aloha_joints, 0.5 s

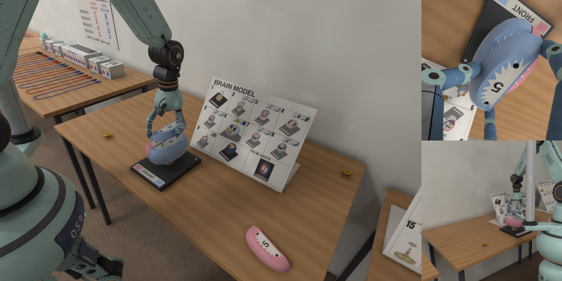R joints -38 25 117 -6 35 -90, 337 268 171, 0 -1 -100, -68 73 -1, 98, tips 0 -25 146, 65 32 147, -65 33 147. Torso joints 311. Base. Camera 356 -395 598, 14 80 -58, 99 -15 4
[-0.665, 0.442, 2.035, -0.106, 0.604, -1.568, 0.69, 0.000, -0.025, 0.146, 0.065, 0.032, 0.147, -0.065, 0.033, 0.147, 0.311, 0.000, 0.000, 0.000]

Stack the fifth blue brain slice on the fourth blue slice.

[-0.671, 0.466, 2.041, -0.132, 0.578, -1.536, 0.58, 0.000, -0.015, 0.142, 0.062, 0.024, 0.149, -0.062, 0.025, 0.148, 0.311, 0.000, 0.000, 0.000]
